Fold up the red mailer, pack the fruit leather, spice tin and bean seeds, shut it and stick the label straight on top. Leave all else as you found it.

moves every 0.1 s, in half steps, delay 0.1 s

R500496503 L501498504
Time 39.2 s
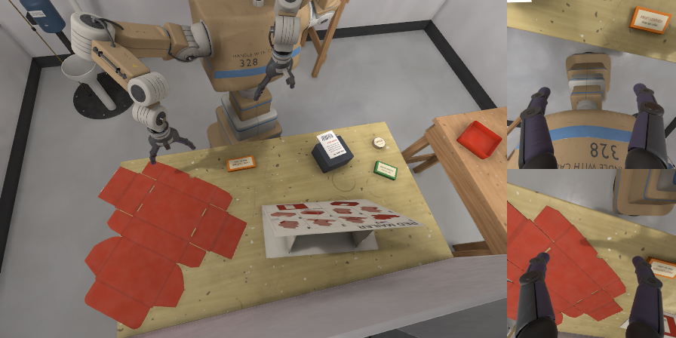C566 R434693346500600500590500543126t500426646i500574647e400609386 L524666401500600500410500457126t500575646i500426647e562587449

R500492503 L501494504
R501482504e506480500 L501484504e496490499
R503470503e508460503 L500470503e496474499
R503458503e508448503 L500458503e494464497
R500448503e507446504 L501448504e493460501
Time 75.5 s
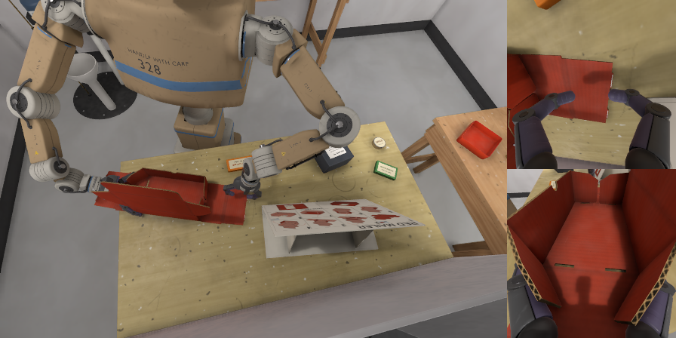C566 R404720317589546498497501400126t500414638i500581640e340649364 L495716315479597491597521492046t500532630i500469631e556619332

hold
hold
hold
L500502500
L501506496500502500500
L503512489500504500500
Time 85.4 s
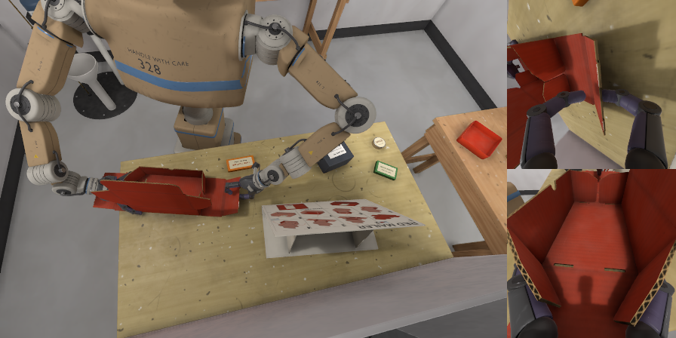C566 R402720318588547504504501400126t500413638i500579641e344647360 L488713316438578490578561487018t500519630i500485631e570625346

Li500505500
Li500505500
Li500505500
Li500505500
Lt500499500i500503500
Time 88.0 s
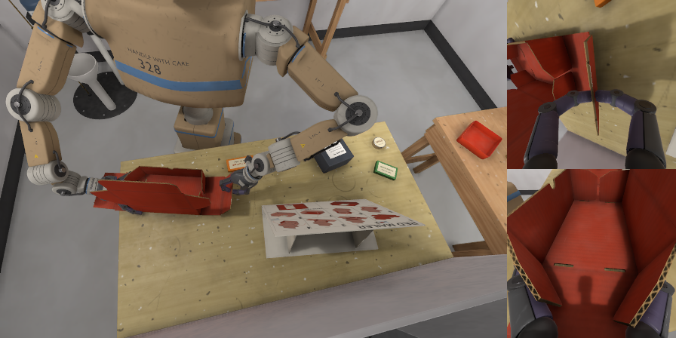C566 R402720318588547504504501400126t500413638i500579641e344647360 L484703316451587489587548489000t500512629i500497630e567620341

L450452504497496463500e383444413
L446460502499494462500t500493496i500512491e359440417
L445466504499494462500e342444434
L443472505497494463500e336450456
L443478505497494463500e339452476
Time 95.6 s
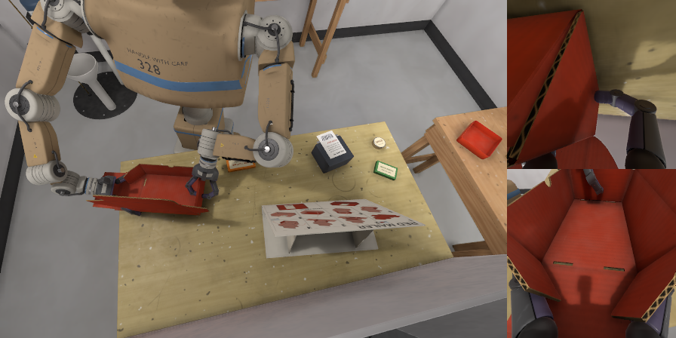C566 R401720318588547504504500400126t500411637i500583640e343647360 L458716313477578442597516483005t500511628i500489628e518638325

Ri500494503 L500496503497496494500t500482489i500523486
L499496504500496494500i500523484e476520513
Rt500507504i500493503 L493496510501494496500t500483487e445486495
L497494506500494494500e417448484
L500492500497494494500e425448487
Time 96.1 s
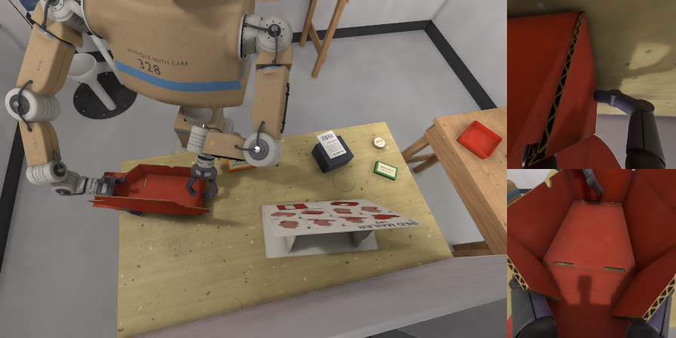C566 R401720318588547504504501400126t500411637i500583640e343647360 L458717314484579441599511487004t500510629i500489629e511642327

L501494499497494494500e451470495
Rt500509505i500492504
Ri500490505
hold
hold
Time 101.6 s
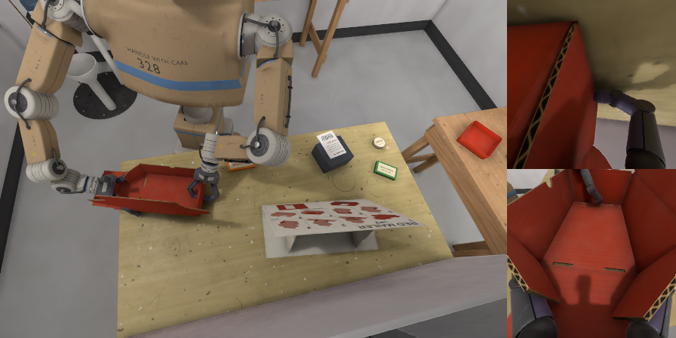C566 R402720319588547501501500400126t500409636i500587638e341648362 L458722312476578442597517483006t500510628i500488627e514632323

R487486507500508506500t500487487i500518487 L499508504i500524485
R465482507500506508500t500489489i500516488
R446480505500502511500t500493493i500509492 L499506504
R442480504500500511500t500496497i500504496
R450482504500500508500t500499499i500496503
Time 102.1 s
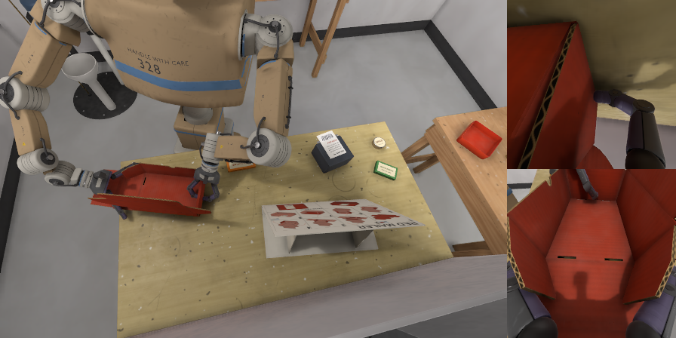C566 R396717320585553496495500400126t500399627i500608624e332646369 L458721312475578442597518483005t500510629i500488627e514632323

R467486504500500506500i500496503
R482490504501500504500i500497502
R491494503
hold
R503498500
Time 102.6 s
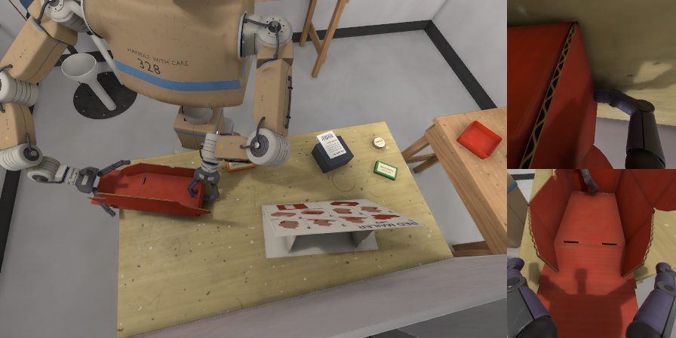C566 R387714320582557496495500400126t500399627i500601630e327642371 L458721312475577442597518483005t500510629i500488627e514632323

hold
hold
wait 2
R503496503
R504494504
hold
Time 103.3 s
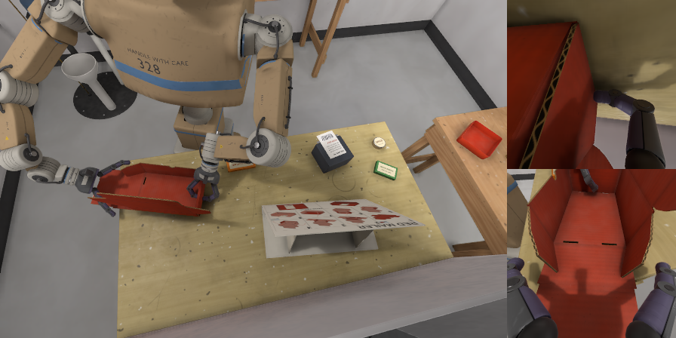C566 R387714320582557496495500400126t500399627i500601630e328642370 L458721312475577442597518482005t500510629i500488627e514632323

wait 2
Rt500501501i500501500
Rt500507506i500494505
Rt500516514i500483512
Rt500523517i500476516
Rt500520513i500479512
Ri500486507
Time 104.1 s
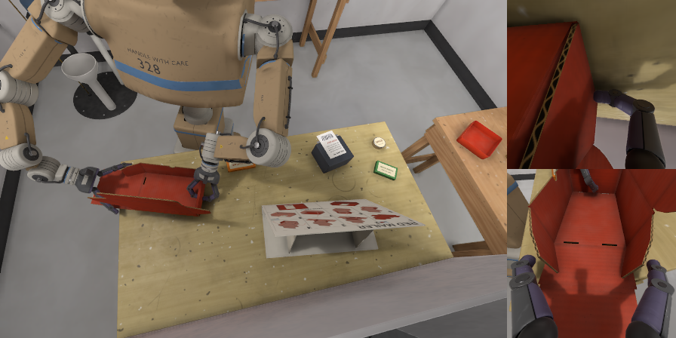C566 R387714320582557496495500400126t500413639i500588639e327642371 L458721312475577442597518482005t500510629i500488627e514632323

hold
hold
hold
Rt500512500i500487500
R504496501499500501500
R506494503500500503500t500510500i500488500
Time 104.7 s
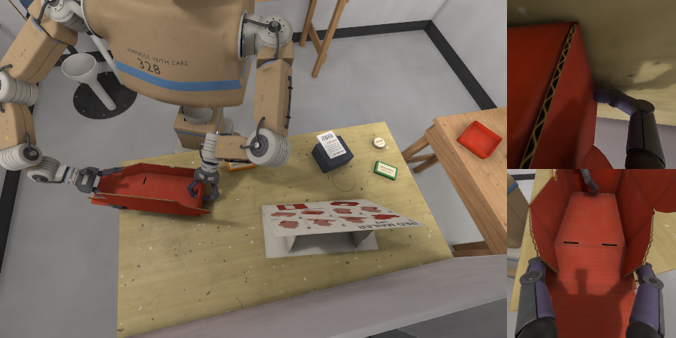C566 R387714320582557496495500400126t500428646i500571647e327642371 L458721312475577442597518482005t500510629i500488627e514632323

R506492503500500506500t500502502i500493502
R506490503500502506500t500514505i500473504
R507490504500502506500t500529504i500453500
R508492506t500533501i500450495
R510490504500502506500t500522499i500467493
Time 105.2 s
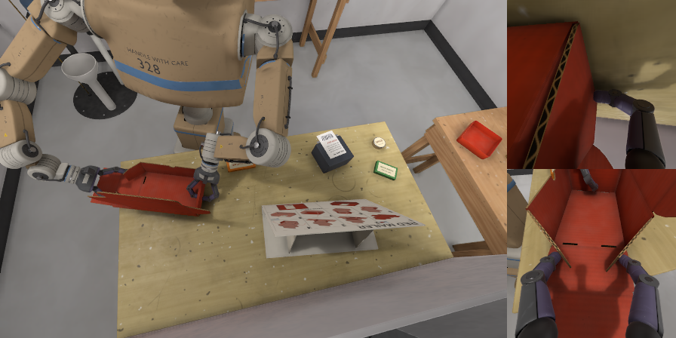C566 R388713320580560495494500400080t500448650i500544650e326641372 L458721312475577442597518482005t500510629i500488627e514632323

R508490503500502506500t500516493i500483491
R508490503500502506500t500506494i500500497
R511492503t500508494i500499496
R517492503500502503500t500510490i500497480
R520494500500500503500t500508482i500502484
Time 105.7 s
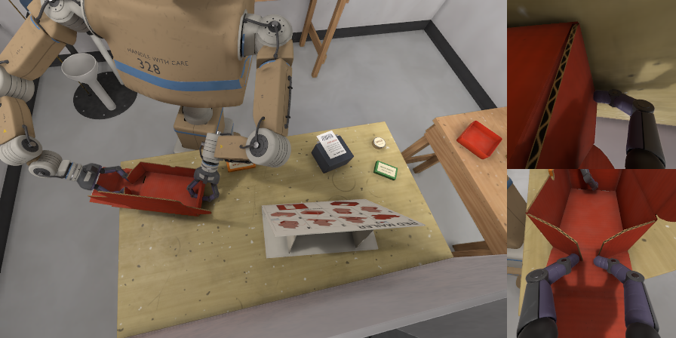C566 R390711321577564494493500400021t500473644i500511641e324641374 L458721312475577442597518482005t500510629i500488627e514632323

R523496500500500503500t500502485i500509491
R524496502500500503500t500493493i500518503e506496489
R525496500500500503500t500491500i500516505
R525496497500500503500t500493501
R528496497500500503500
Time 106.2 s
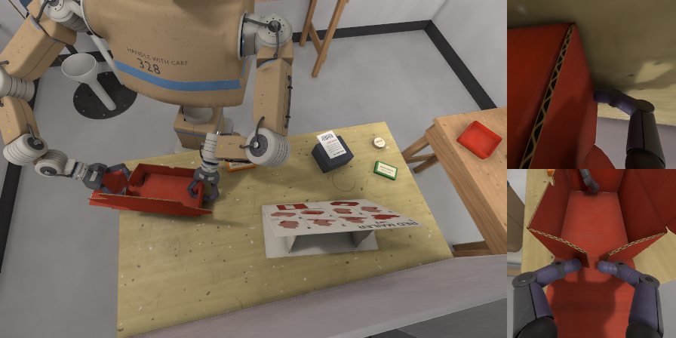C566 R395711321575566494493500400025t500476629i500517626e325641373 L458721312475577441597518483005t500510629i500488627e514632323

R530498496500500503500
R534498495500500503500t500499501
R537498495i500508503
R540496495500500503500t500498501
R541496496500502503500i500509504
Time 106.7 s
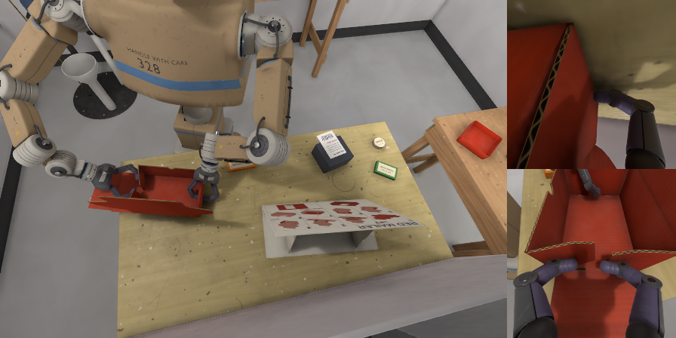C566 R402711321574567495493500400030t500472629i500519627e328642370 L458721312476577441597518484005t500510629i500488627e514633323

R544498496
R542498500500500503500
R542498500
R537498500
R531498500500500503500
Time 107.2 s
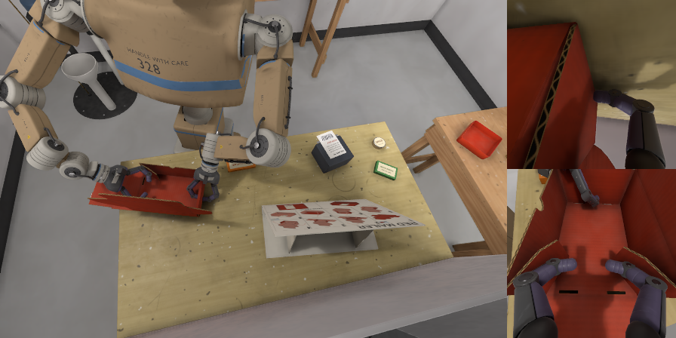C566 R412711319572569495493500400039t500471629i500527630e333644366 L458721312475577441597518483005t500510629i500488627e514632323

R524498502
R517498500
hold
hold
hold
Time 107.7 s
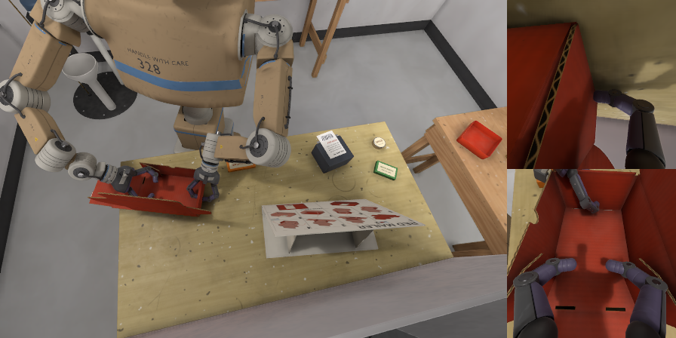C566 R417711319572570495493500400040t500471630i500528631e336645365 L458721312475577441597518482005t500510629i500488627e514632323

R489494503i500501500
R472488505500500503500t500499501i500502500
R442480507500500506500t500497501i500503500
R422474506500500508500t500497500i500503500
R408468506500500514500i500503500
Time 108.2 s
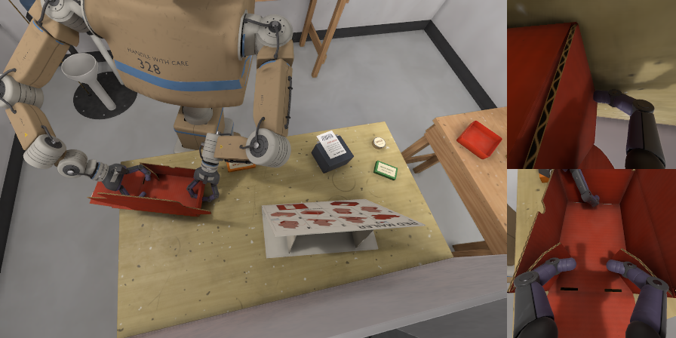C566 R408708320570572495493500400043t500470630i500529631e332643367 L458721312475577441597518482005t500510629i500488627e514632323

R405464509501500518500e456448512
R411464509498494524500i500501500
R421468508493488524500
R438482508481474521500
R456496507473458515500
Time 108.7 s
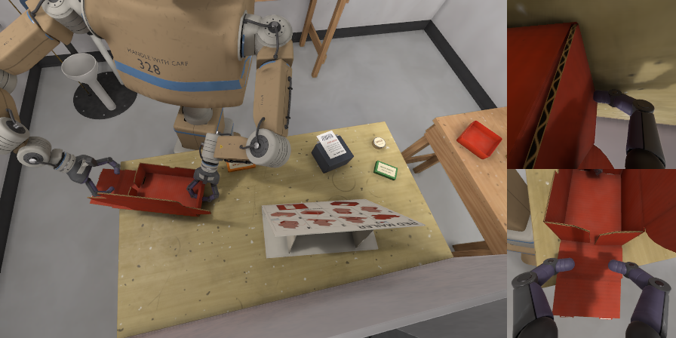C566 R384700322556583495499495400047t500468630i500531631e321631371 L458721312475577441597518482005t500510629i500488627e514633323

R466502505466448511500
R472506505462446510500
R476506507462446510500
R476506507462444510500
R475508505462442510500
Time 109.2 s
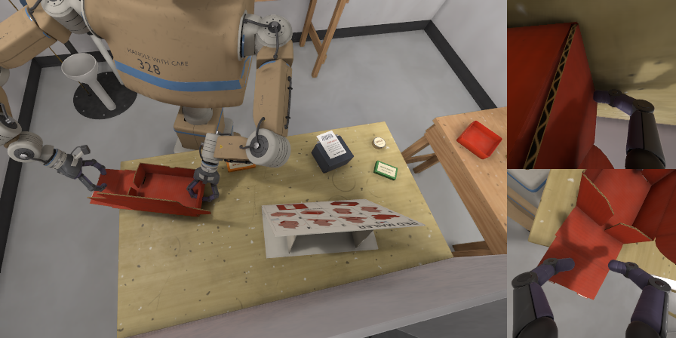C566 R375702323550586492545466418047t500468630i500531631e317627375 L458721312475577441597518482005t500510629i500488627e514633323

R473508507462444510500
R473508507462446507500
R474508508462444507500
R476508507463446508500
R477512505466452508500e491492514 L503508506499502501500
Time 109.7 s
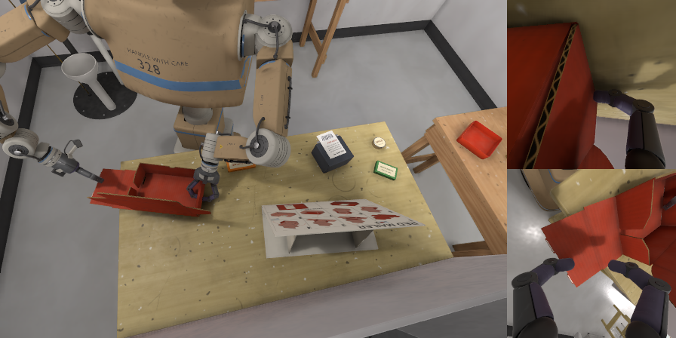C566 R368705324549586487580450467047t500468630i500531631e314626380 L458721312475577441597518482005t500510629i500488627e514633323

R480518506473462507500
R484522504480472506500 L503508506499502504500
R489528503489482503500 L500508506500502506500
R494532503493492501500 L500508506500502506500e497494497
R501532501 L500508506500502506500e500498500
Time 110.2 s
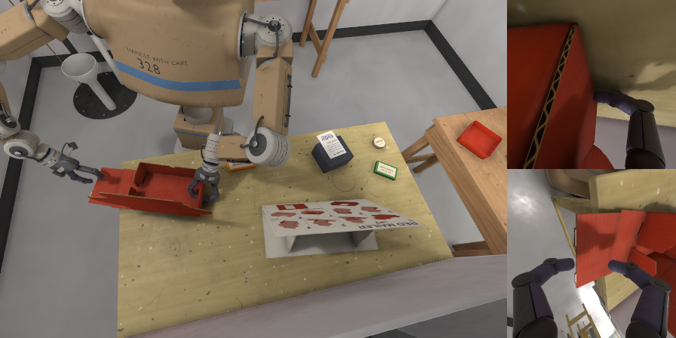C566 R363712325549586484587450500047t500468630i500531631e312626383 L458721312473576441596521482005t500510629i500488627e514630322

R510528501 L500508506500502506500e499496499
R528516500 L500508506499502504500e499498499
R547506499 Le499506501
R555494496501500504500 L499508507499502499500
R554484498500500508500 L499508507499502493500e506526509
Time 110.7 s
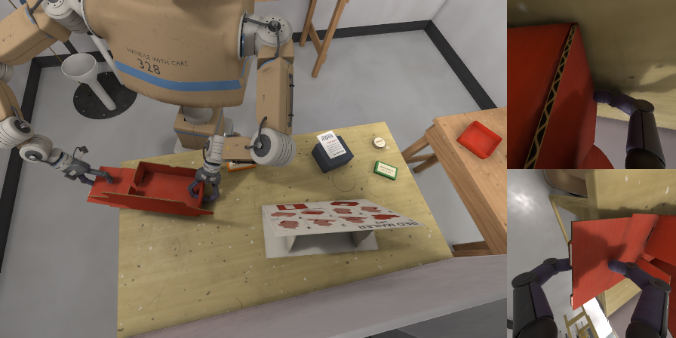C566 R369717325549586484587451500047t500468630i500531631e315630380 L458721312471575441596523482005t500510629i500488627e517631322

R551468498500502511500 L499508507499502484500
R548454498501502513500 L500508506499502482500
R548442498 L501508504499502484500
R552430496499500499500t500502500 L503508506499500490500
R555428496496498493500
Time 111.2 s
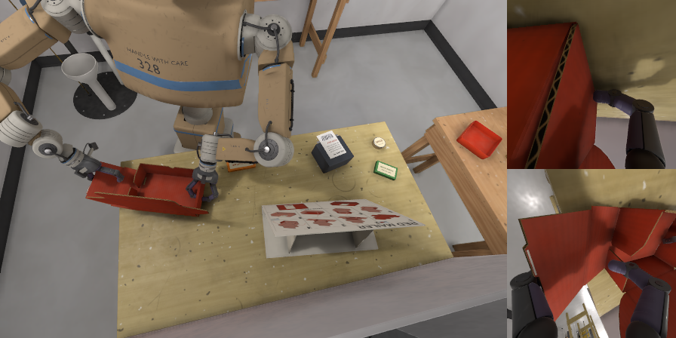C566 R382707323542589484591458499049t500466630i500531631e318628374 L458721312479578441598512482005t500509629i500488627e519640326

R557432495494498489500t500503500
R565440495494498486500
R571446495493496487500t500502500e514490477
R575460493493496487500e521498473
R579474492494496486500e526508472
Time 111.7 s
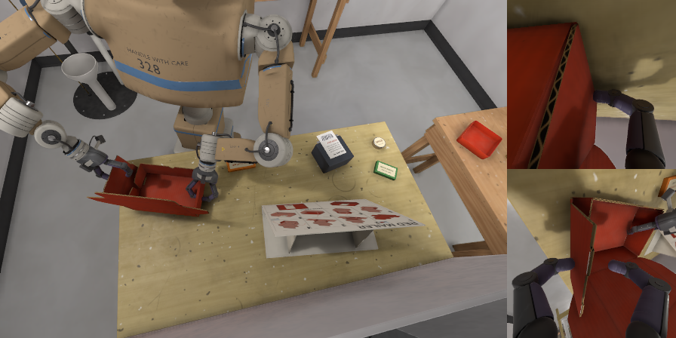C566 R398691322551584480586449504046t500468630i500531631e320624369 L458721312480578441598512482005t500509629i500488627e519642327

R571494495496498487500
R559508498497498489500
R537508500
hold
Rt500501500
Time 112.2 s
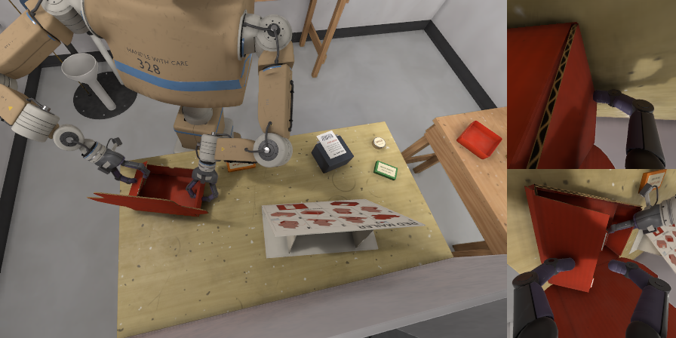C566 R412691320558578479581442506046t500469630i500531631e326628364 L458721312480578441598511482005t500509629i500488627e519642327

hold
R500498503
R489498503
R473498504500500497500
R446498505t500499501
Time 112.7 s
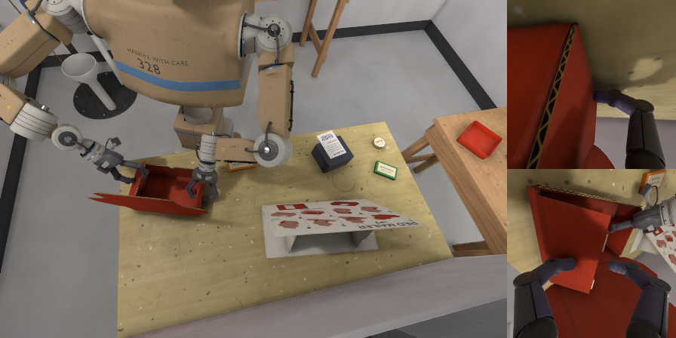C566 R411691320559578479581441507045t500470629i500531631e325628364 L458721312480578441598511482005t500509629i500488627e519642327

R422496506t500498501
R404496508
R397500509
R394506509499500499500
R397512509
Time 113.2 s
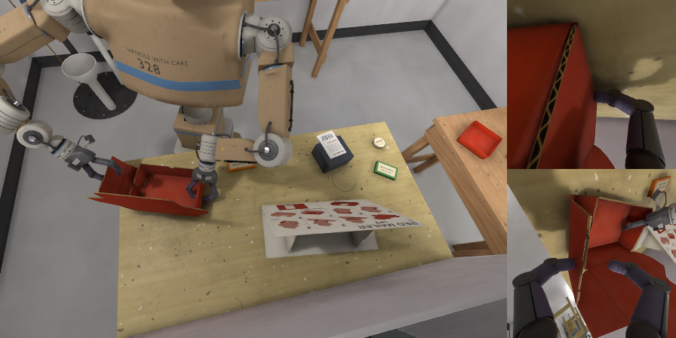C566 R387691322560577479580440507047t500468630i500531631e315625378 L458721312480578441598511482005t500509629i500488627e519642327

R404524508
R411538506
R421552505e496502510
R436564507501500501500
R467566504500500500500
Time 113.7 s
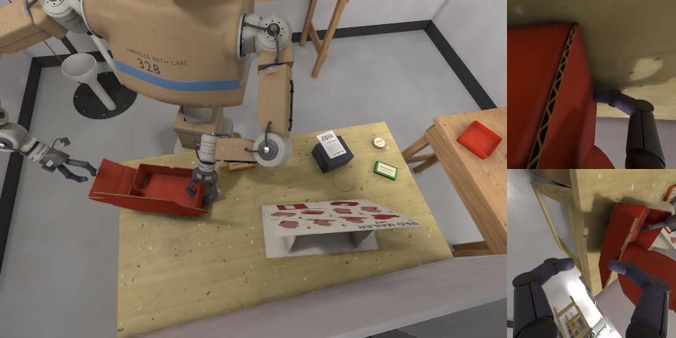C566 R363701324561577479579439507047t500468630i500531631e309623389 L458721312480578441598511482005t500509629i500488627e519642327

R503558503500498497500
R537532500499498490500
R565506498499496482500
R579490498497496477500
R583484496497496477500
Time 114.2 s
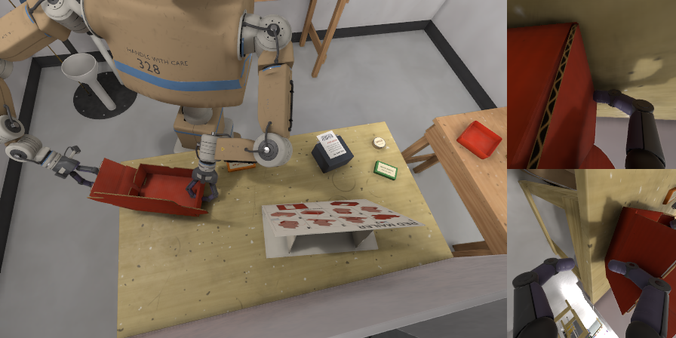C566 R369711324569570480572432509047t500468630i500531631e313630385 L458721312480578441598511482005t500509629i500488627e519642327

R586486496499496479500
R585488498499496482500
R581480496499498487500
R575472499499500493500
R571468498494500503500
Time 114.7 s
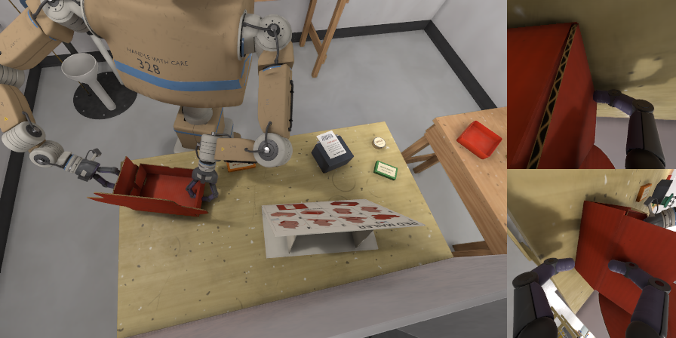C566 R391707322579558482560421512046t500468630i500531631e317637382 L458721312480578441598511482005t500509629i500488627e519642327

R566470499490502513500
R552482499489506523500i500501501
R540496500490510530500i500504503e510494479
R525506500490512535500i500505503e513492473
R517514500488512537500
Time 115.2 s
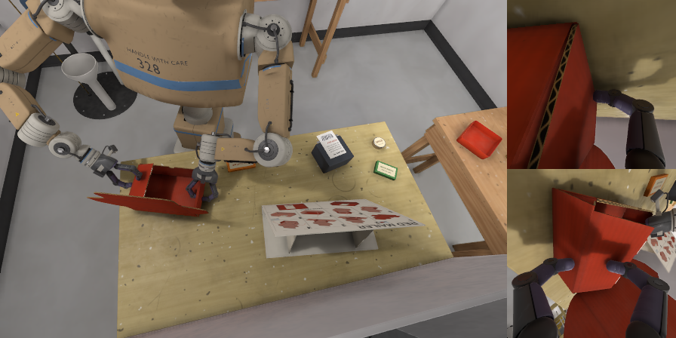C566 R404703321567569473573434514045t500468630i500529629e319637378 L458721312480578441598511482005t500509629i500488627e519642327

R513522499486512537500t500501500i500504502
R511526494483512534500
R510530493480514534500t500502500i500503502
R507534493479516532500t500501501i500500501
R506536492479516530500t500503501i500494499
